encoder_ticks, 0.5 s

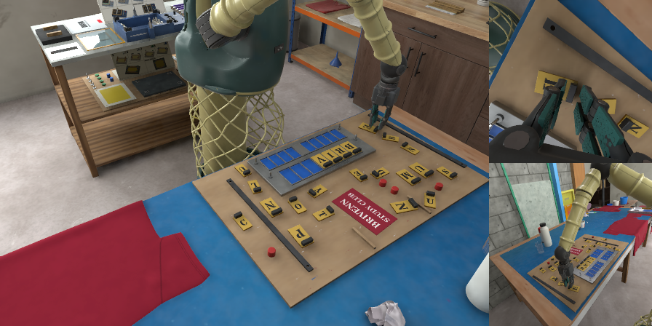R joints 129 2 33 108 -47 -37 -31, 657 37 55, -1 0 -100, 100 5 -1, 25. Torso joints 603. Base. Camera 1056 -1213 845, -50 58 -64, 76 65 0
3518,2076,2425,3280,1508,1629,1697,25,603,0,0,2048

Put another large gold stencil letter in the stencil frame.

3500,2064,2411,3276,1499,1652,1703,25,603,0,0,2048
